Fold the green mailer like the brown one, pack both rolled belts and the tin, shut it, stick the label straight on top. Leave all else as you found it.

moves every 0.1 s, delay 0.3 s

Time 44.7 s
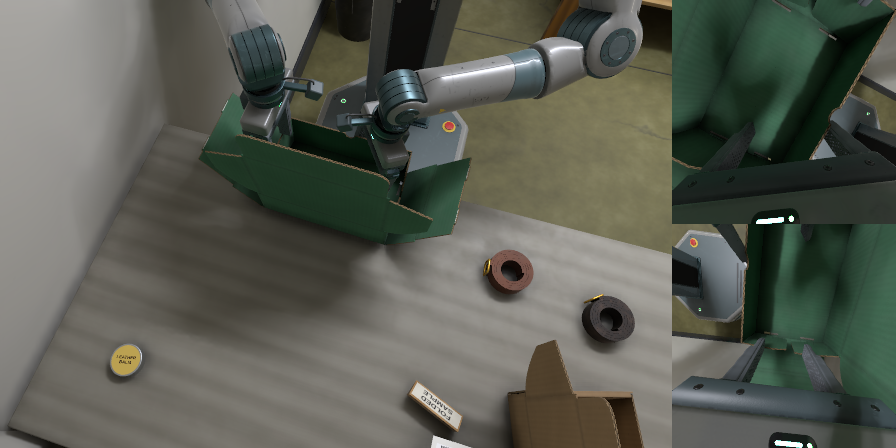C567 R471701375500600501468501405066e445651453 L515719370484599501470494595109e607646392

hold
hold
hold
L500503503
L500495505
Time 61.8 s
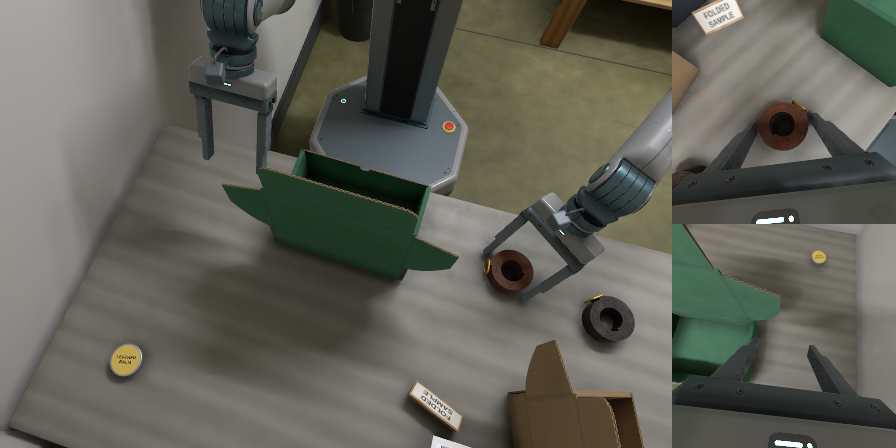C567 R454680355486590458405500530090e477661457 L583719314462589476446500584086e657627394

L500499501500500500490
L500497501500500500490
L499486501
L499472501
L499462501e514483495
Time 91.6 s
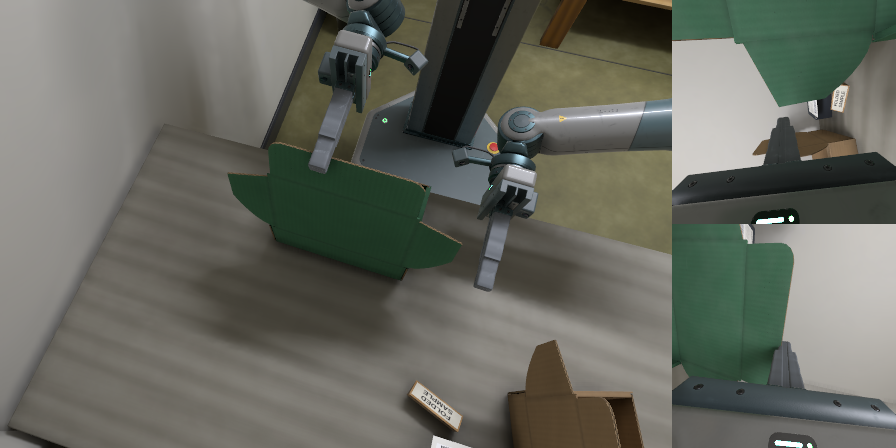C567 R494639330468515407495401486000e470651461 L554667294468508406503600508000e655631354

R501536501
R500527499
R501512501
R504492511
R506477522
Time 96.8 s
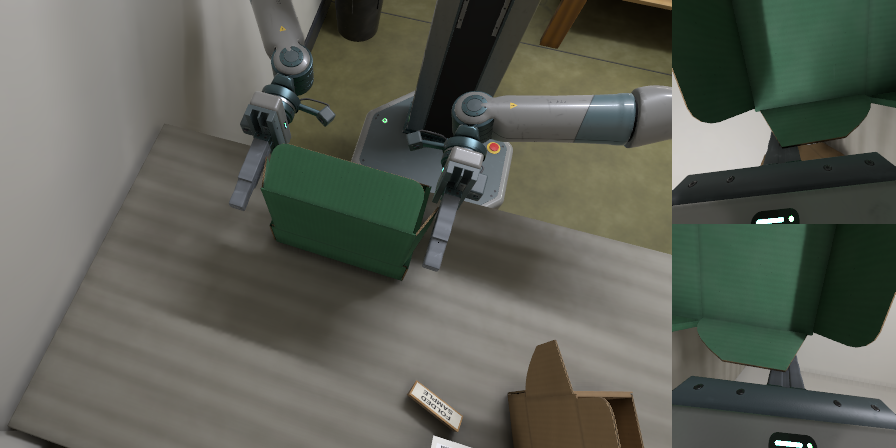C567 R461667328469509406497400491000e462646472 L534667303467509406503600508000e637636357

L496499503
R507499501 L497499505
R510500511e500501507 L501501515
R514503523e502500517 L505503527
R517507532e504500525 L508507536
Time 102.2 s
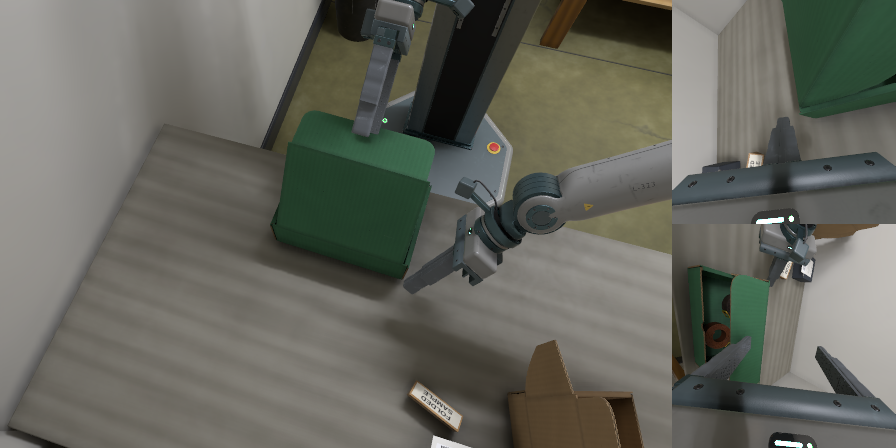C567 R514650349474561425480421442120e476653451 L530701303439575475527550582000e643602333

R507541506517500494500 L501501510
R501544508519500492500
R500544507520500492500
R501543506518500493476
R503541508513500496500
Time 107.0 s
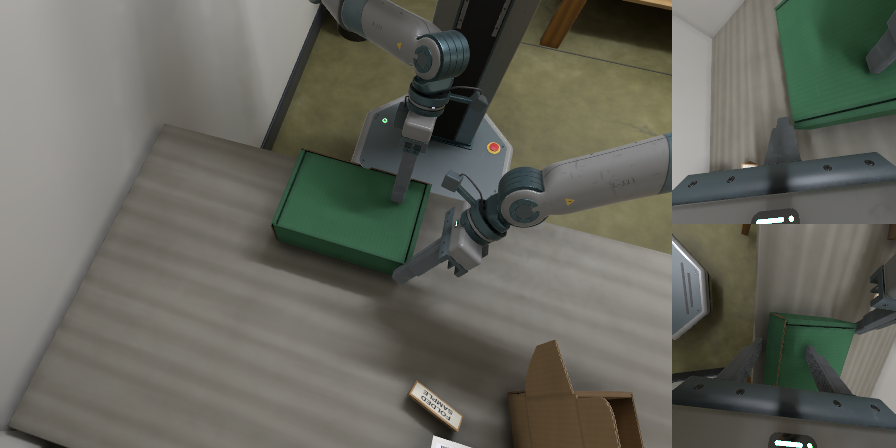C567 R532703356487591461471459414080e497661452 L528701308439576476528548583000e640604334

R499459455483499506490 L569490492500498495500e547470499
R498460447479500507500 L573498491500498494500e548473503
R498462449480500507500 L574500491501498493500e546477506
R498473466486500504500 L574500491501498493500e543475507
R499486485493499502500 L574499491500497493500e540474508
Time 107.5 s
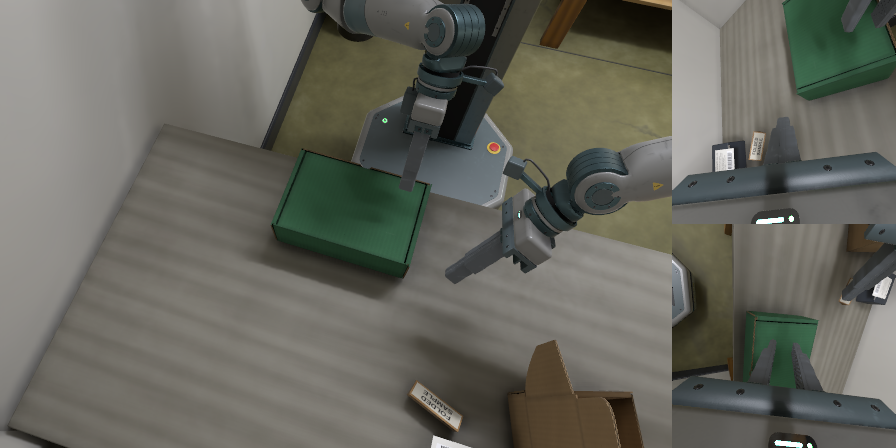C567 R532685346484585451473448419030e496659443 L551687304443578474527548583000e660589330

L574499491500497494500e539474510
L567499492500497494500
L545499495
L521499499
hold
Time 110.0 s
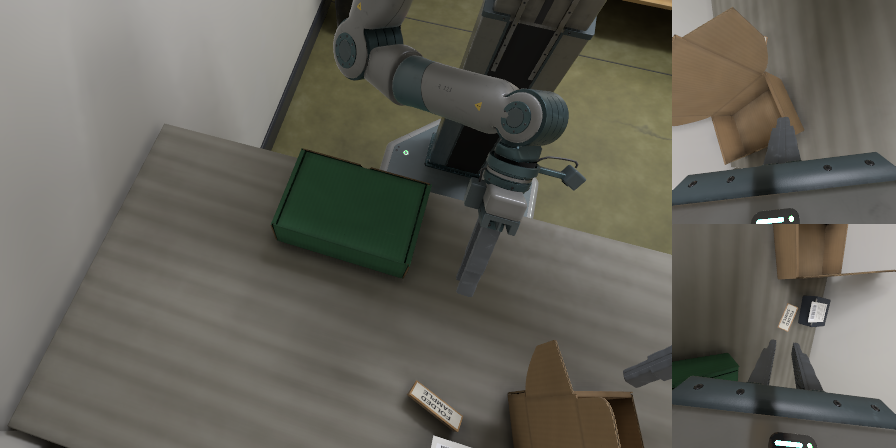C567 R550675295479574436478432430030e513658403 L614688261455585472528543586000e704574303

hold
hold
hold
hold
hold
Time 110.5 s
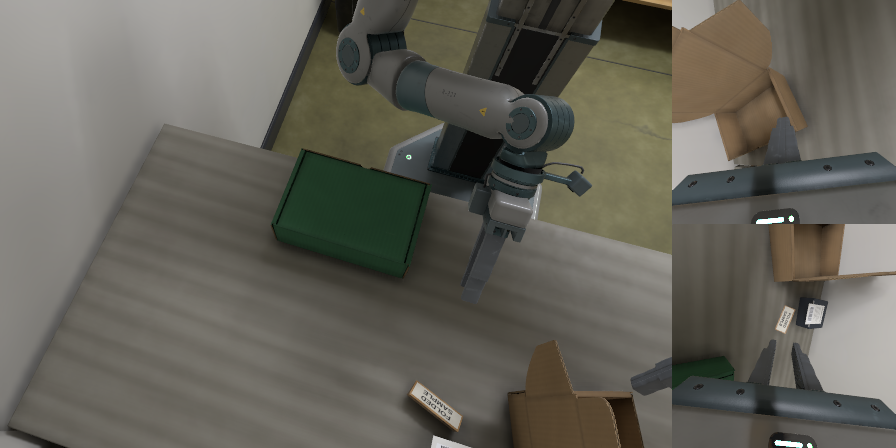C567 R550674294479573435477432430030e515658398 L614687260455585471529544585000e707574298

hold
hold
hold
hold
hold
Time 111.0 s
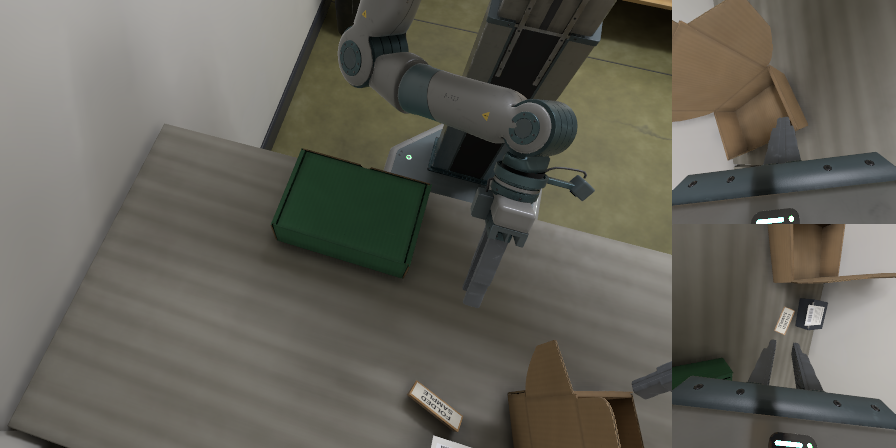C567 R551675293479574435478432430030e516658398 L615687259455585472528543585000e707574298

R499512480492500503500
R498524460484500505500
R497534445478500507500
R497535442475499507500
R497535442475499508500
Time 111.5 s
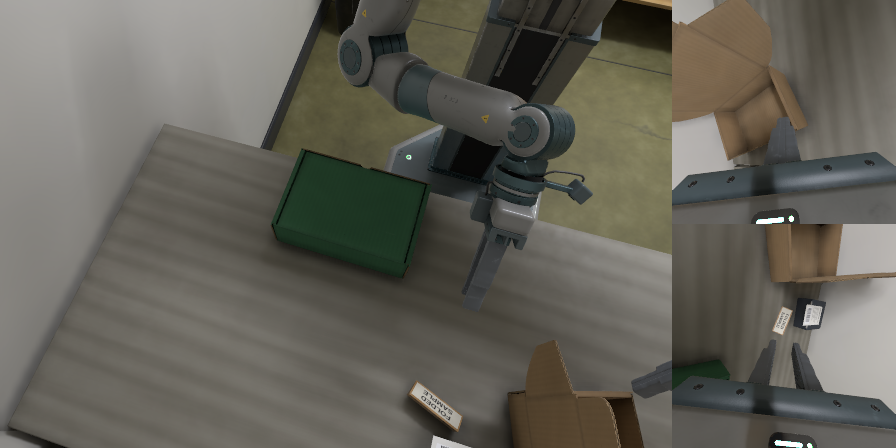C567 R551677289478570432478429433030e516658398 L615687259455585472528543585000e706574298

R498535444475498508500
R499531449478498507500e528497475
R500529454480498506500e529493468
R500523464484498505500
R501515478
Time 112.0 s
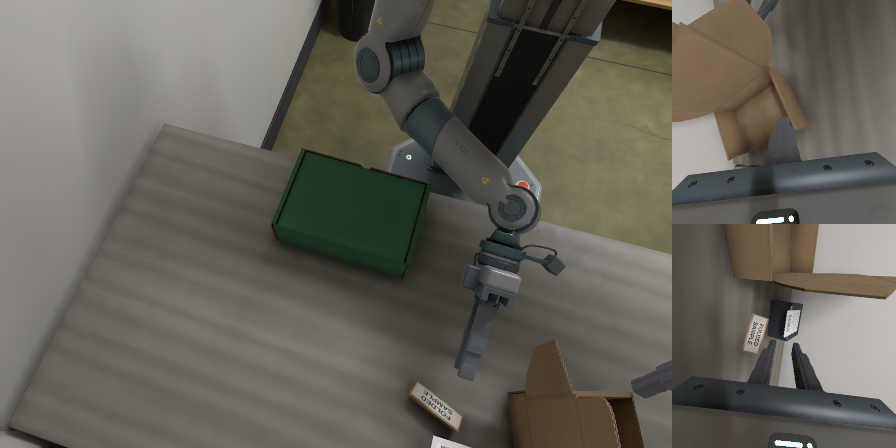C567 R550693263471538412488408463030e523659396 L615687259455585472528543585000e707574298

R500506492496499501500
L499498502
R499499502
R499499502500500500500
hold
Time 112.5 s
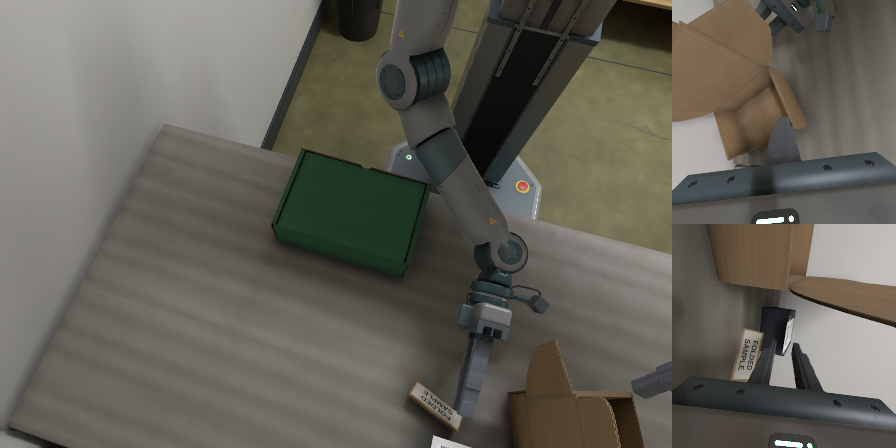C567 R550700251471521407494402480030e532656385 L615688259455585472528543585000e707575298

R499499497
R496500486
R493500478500499500500
R492500476
R493500480
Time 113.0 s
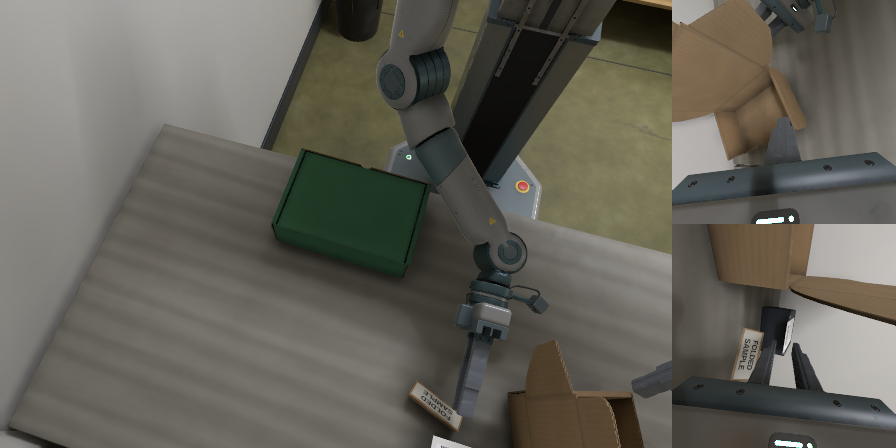C567 R550700250471521407494402480030e532656385 L615687259455585472528543585000e707574298

R494499483
R495499487
hold
R499499498
hold
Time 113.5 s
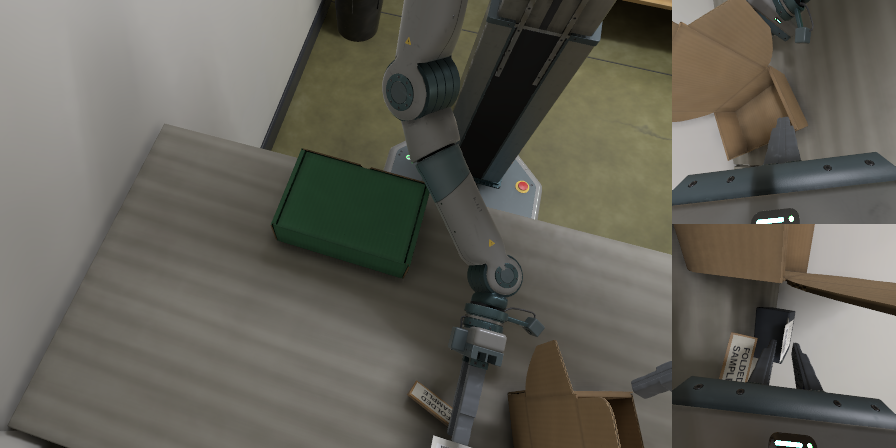C567 R547701241472521406494402480030e534652376 L615687259455585472528543585000e707574298

R499498501500500500470
hold
hold
hold
hold
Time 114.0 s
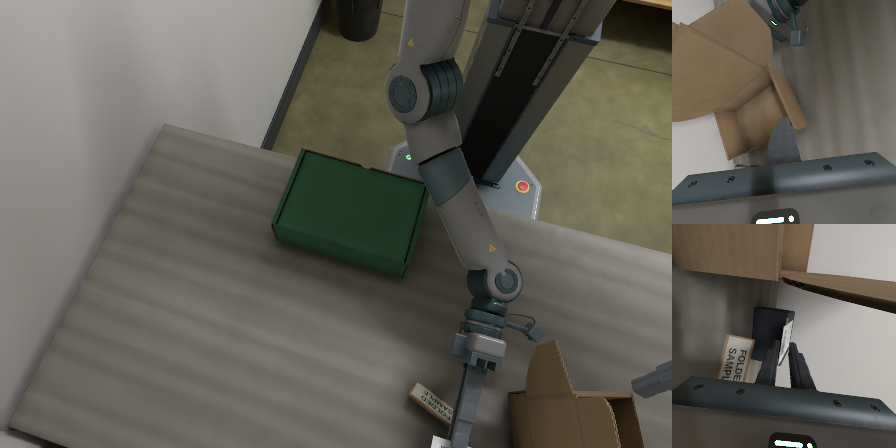C567 R547701239472521406494402480003e535651374 L615687259455585472528543585000e707574298

hold
hold
R500492503
R501483506
R502473509
R503468512
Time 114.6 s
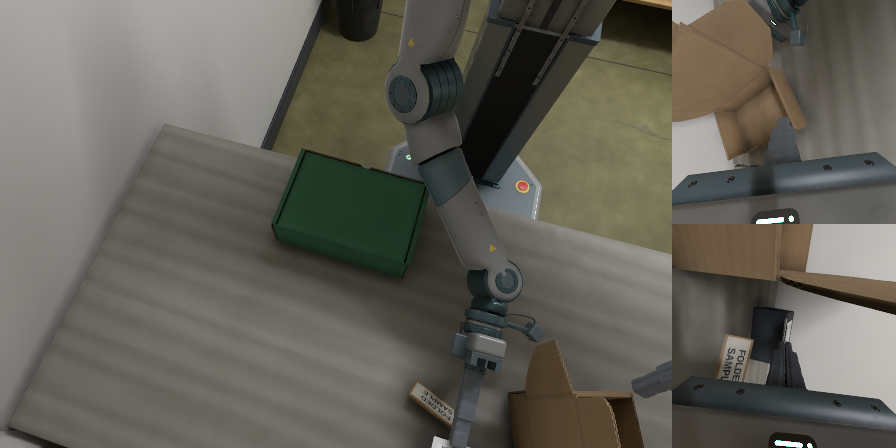C567 R547701239472520406494402480000e535651374 L615687259455585472528543585000e707574298

R503462514
R503459515
R503467512
hold
R500493503
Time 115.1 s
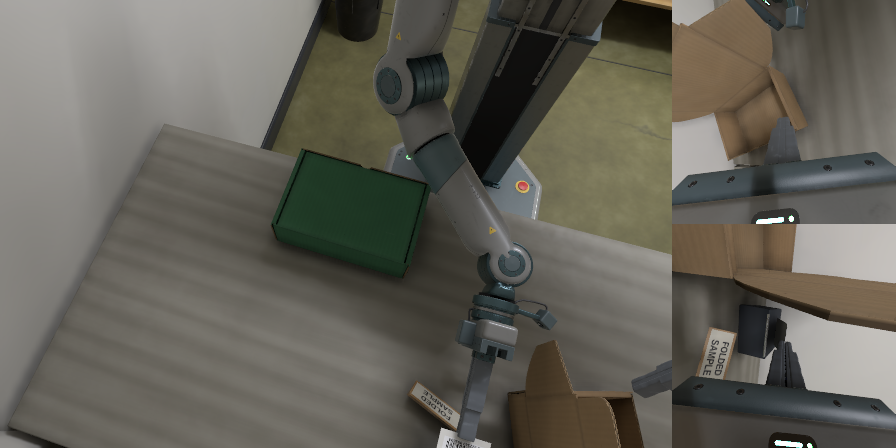C567 R548689243472521406494402479000e531654380 L615687259455585472528544585000e707574298

hold
hold
hold
hold
R499499502
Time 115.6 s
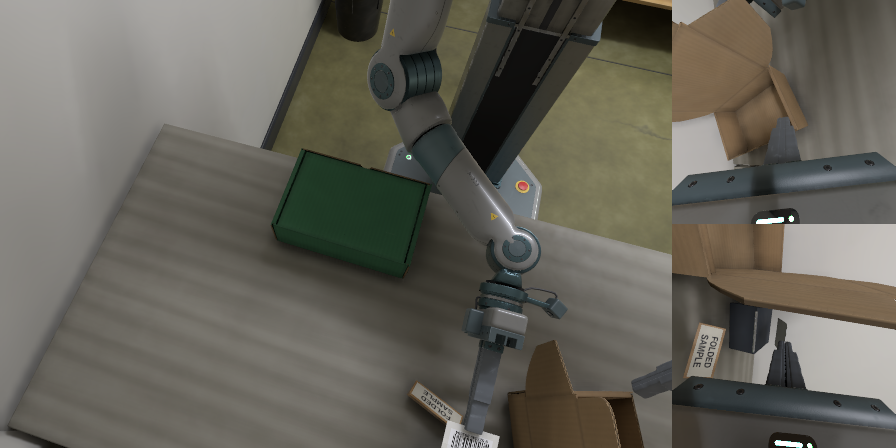C567 R548682245472521406494402480000e528655383 L615687259455585472528543585000e707574298

R498499502
hold
R498499501
hold
hold
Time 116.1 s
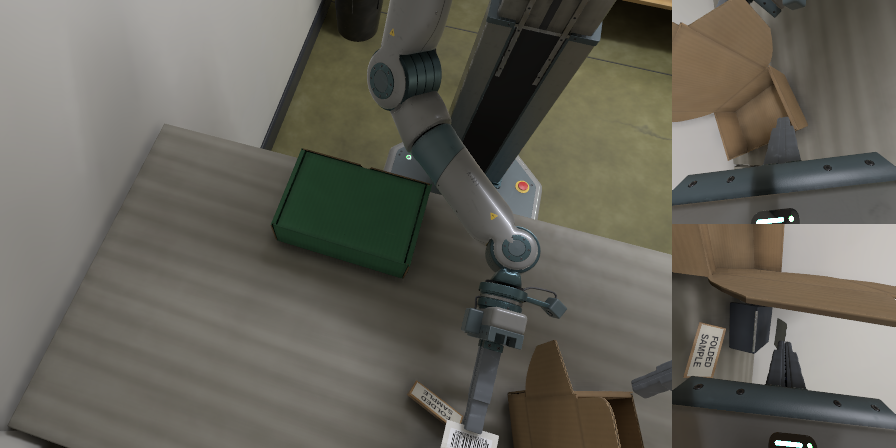C567 R548682245472521406494402480000e528655384 L615687259455585472528543585000e707574298

hold
R500486518e490503510
R501473534
R502464547
R503461550
R503461550499501500500
R503464547
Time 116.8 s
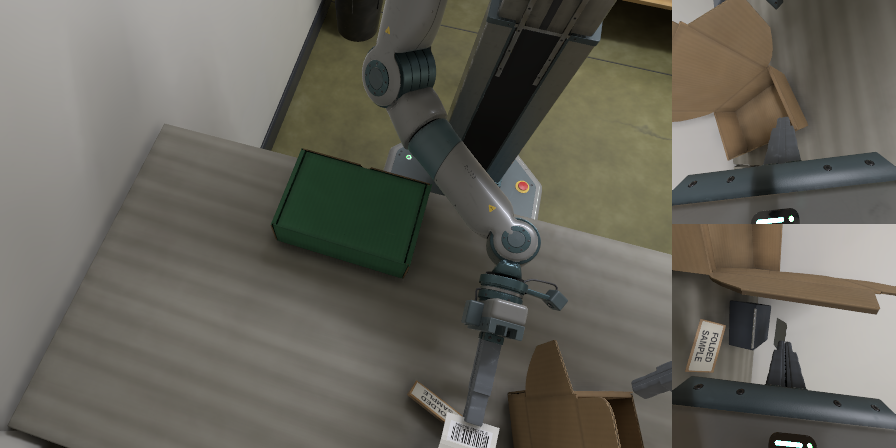C567 R548679250472521406494402480000e525656387 L615688259455585472528543585000e707574298

R501475533
hold
R499495505
hold
hold
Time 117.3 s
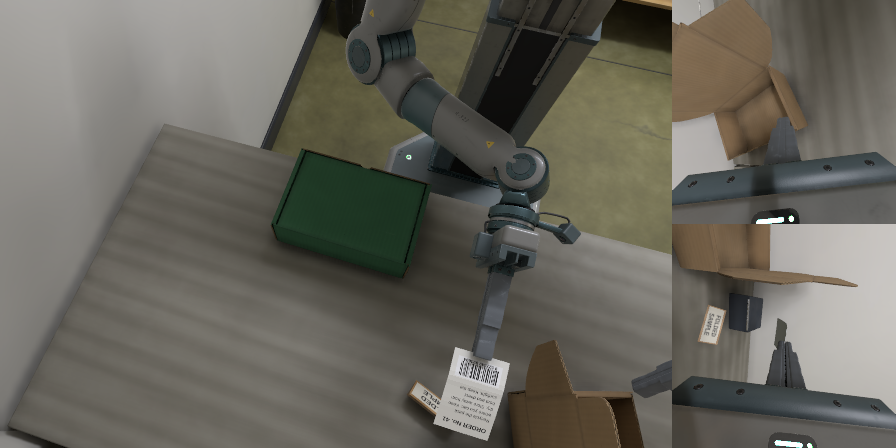C567 R549663270472521406494402480000e519660402 L615687259455585472528543585000e707574298

hold
B497493500
B493481500
B487468500
B483457500
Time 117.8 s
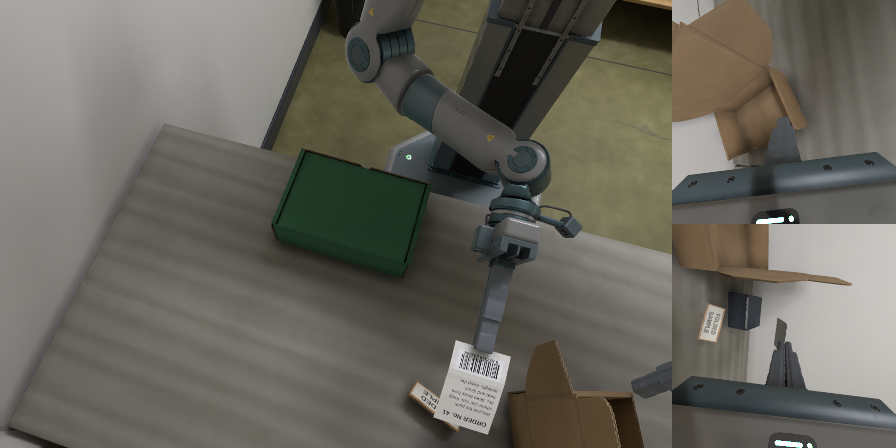C567 R549662271471521407494402480000e519660402 L615687259455585472528543585000e706574298

B479448500
B477443500
B477442499
B478445499
B480450500
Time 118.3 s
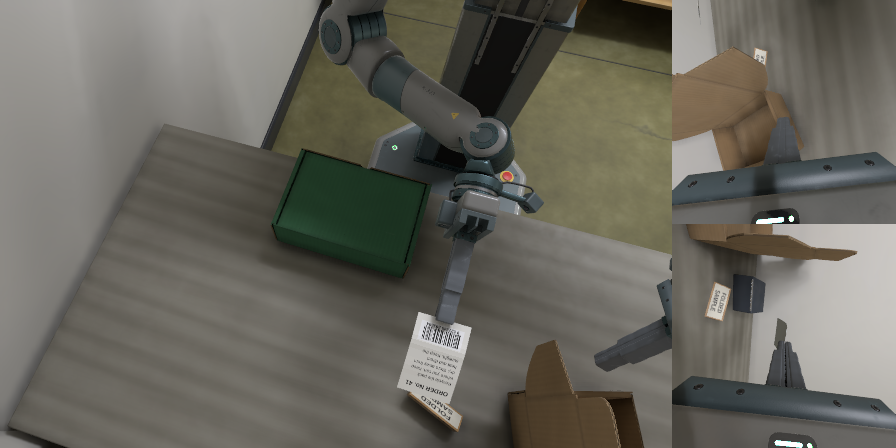C567 R534662283471521407494402480000e504660415 L600687271455585472529543585000e692574310

B483458500
B488469500
B493482500
hold
hold
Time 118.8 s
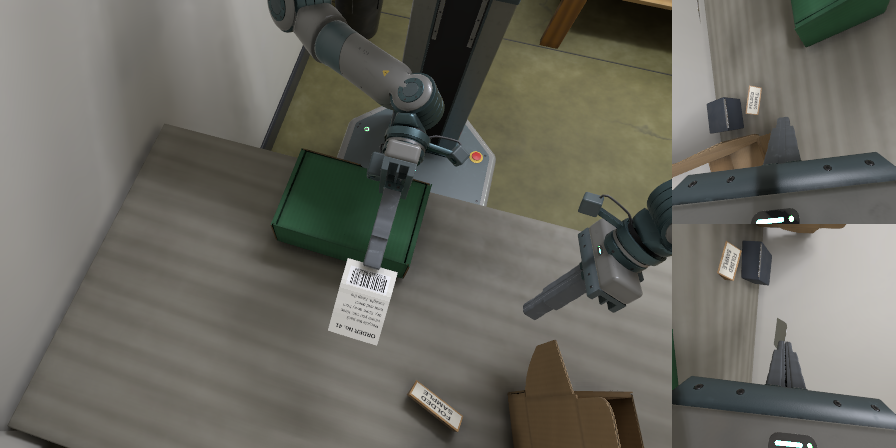C567 R511662302471521406494402480000e481660433 L576687290456585472529543585000e668574329

hold
hold
hold
hold
hold
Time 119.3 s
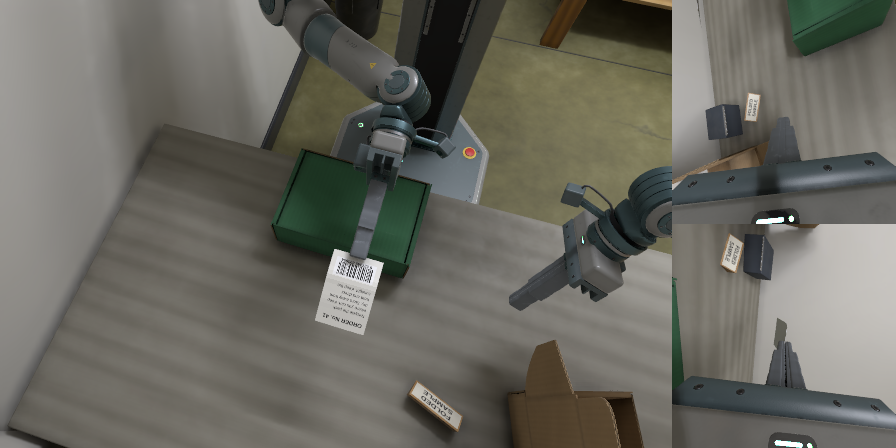C567 R508662304471521407494402480000e478660436 L573688293455585472528543586000e664574331

hold
hold
hold
hold
hold
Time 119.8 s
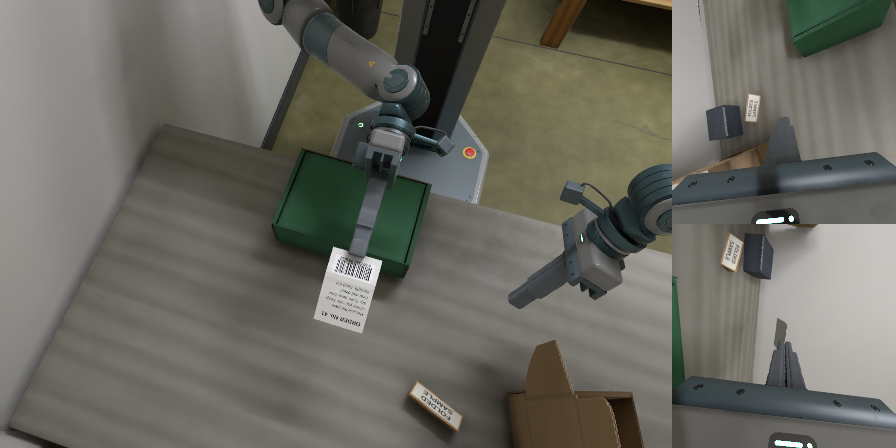C567 R507662305471521407494402480000e478660437 L573687293455585472529543585000e665574332

R500509525 L481498515500498496500
R502519548 L464499528500497493500
R503527567500501500500 L449499540499496490500
R503527570e496505560 L446498542499496489500e443515482
R503527570e495502559 L446498542499496489500e434512481
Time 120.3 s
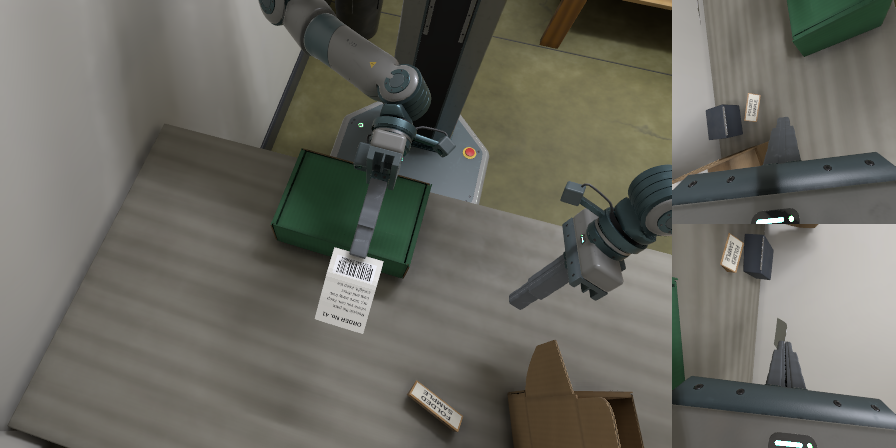C567 R508663306471521407494402480000e478660438 L572687294456585472528543586000e664575331

R503528568e495499557 L447498540500496489500
R504528568e496497557 L448499540500495489500
R503527565500501500500e496494552 L448498540500495489500
R503518546 L448498541499495489500
R501508523 L451497539499496490500
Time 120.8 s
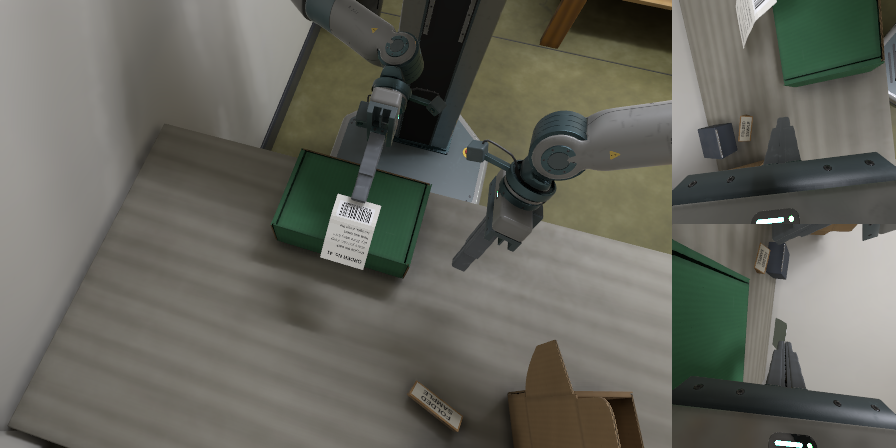C567 R509675336470521407494402480000e475662465 L549687311472591469530539587000e640582324

L466498528500497493500
L484499514
hold
L501499501
hold
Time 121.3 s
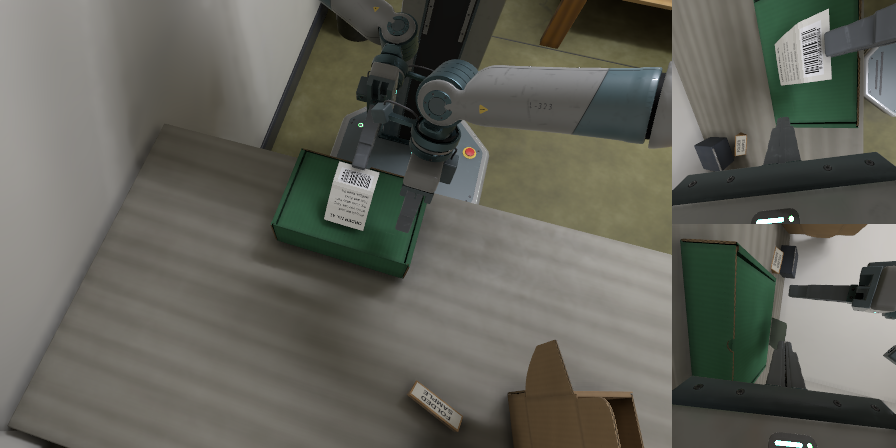C567 R510683353470521407493402480000e474661479 L527687327488594467529535589000e607586323

hold
hold
L500499500
L500500499
R501499501
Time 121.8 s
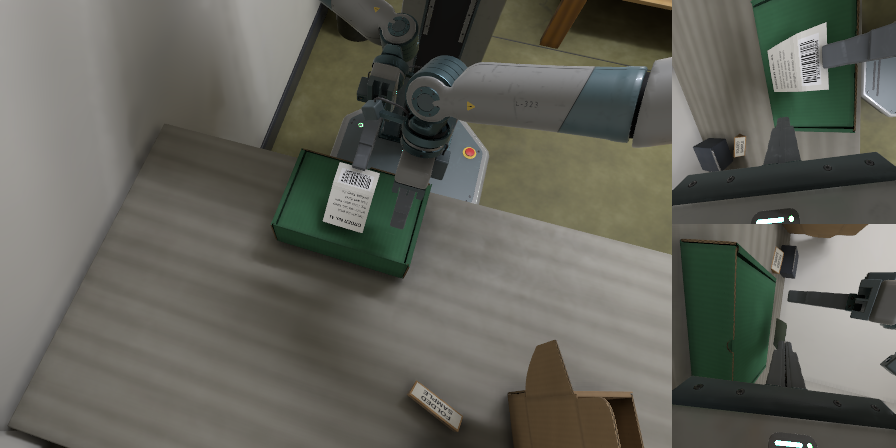C567 R510683353470521407494402480000e474661479 L526687328489594468529534589000e605586323

hold
L501499501
hold
hold
R501511498
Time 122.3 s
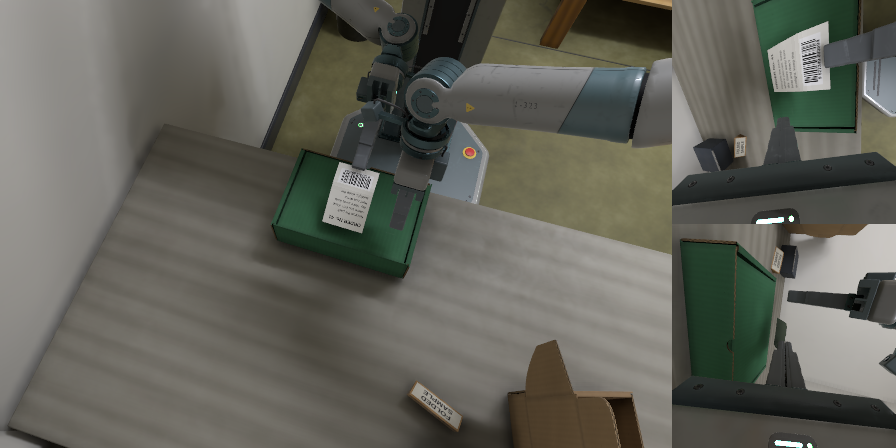C567 R510683353470521407493402480000e474661479 L526687328489594468529534589000e605586323

R501522495499500500500 L497499502
R501528497 L479502508
R502525501 L459506515e457510510
R502522505 L446510521e444515516
R502519507 L446514521e446517519
R501513506 L461520516e461519518
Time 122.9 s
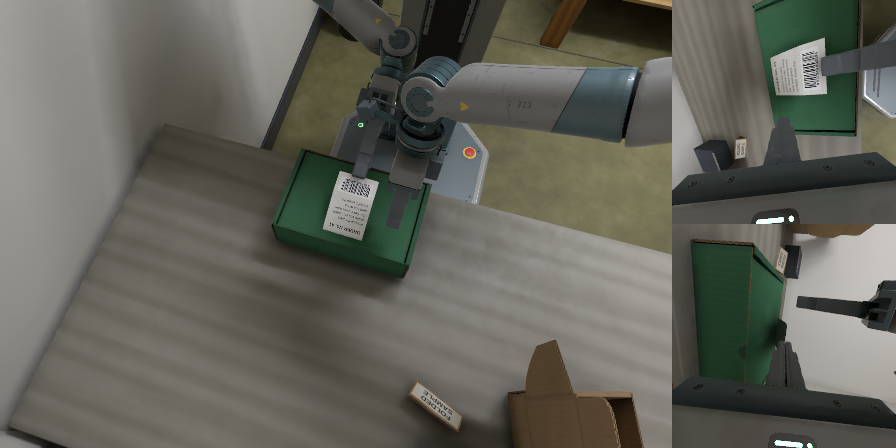C567 R510691352469520407494402481000e476661478 L520688329489594468529534589000e599588324

R502506503 L479526509
L494526503
L500521500
L501512500
hold
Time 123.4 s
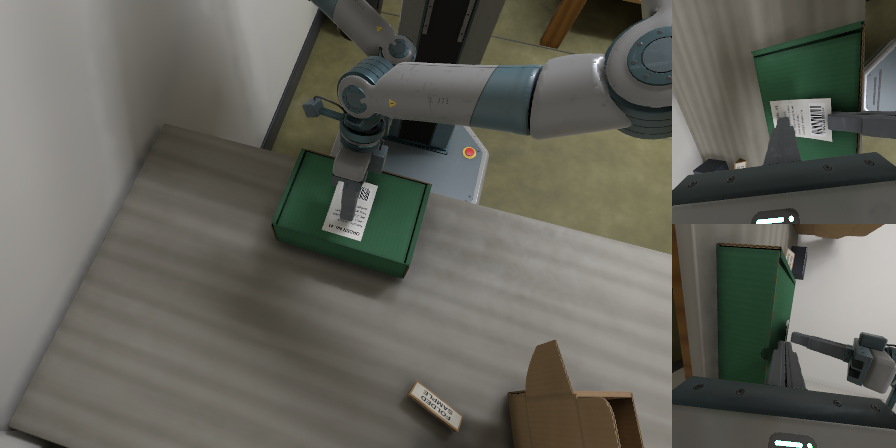C567 R510696354470520407493402481000e477661478 L504696335490594468529534589000e583594330

R501497501
R501496501500500500514
R501495501
hold
hold
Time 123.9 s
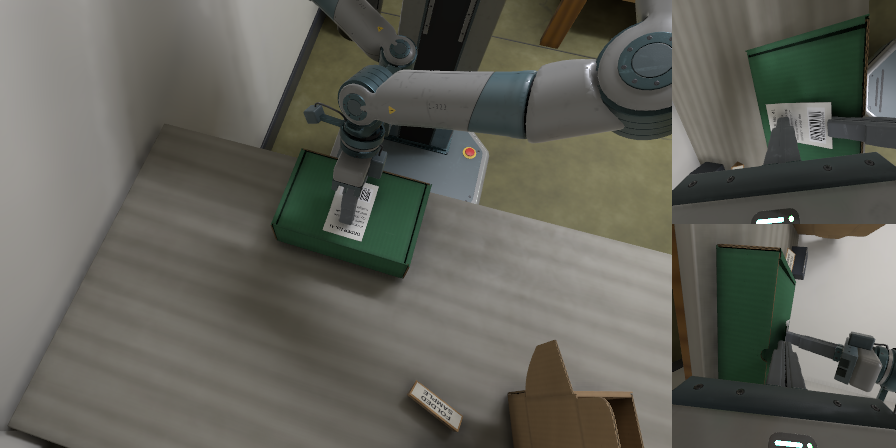C567 R510696353470520407493402481000e477661478 L504699335489594467529534589000e583597332

R501499502 L501504501
R504498513 L501499501500500500500
R507495526500500500508 L502493502
R500491537 L504487510
R489485542500500500514e479487532 L507484518
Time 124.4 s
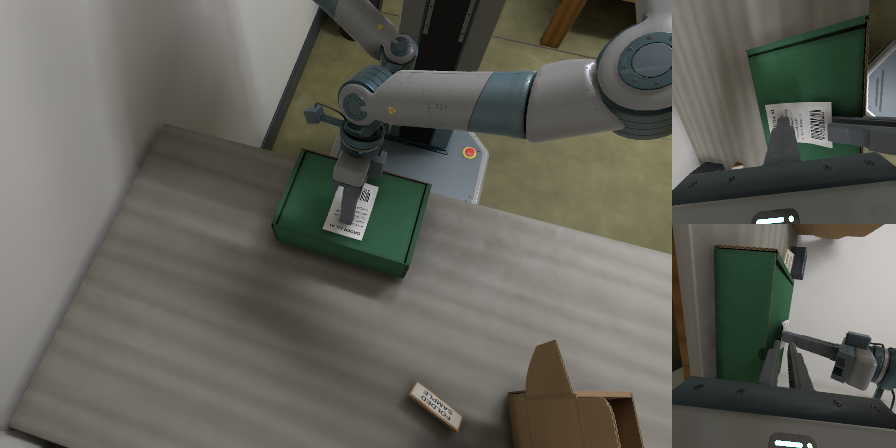C567 R511695354469520407493402481014e477661478 L504699335489594467529534589000e583597332

R473481546e465480535 L509493524
R462478548499500500514e455474537 L509506523
R455476548e451468538 L506515516
R455476545e452465535 L503516508
R469483531 L501510502
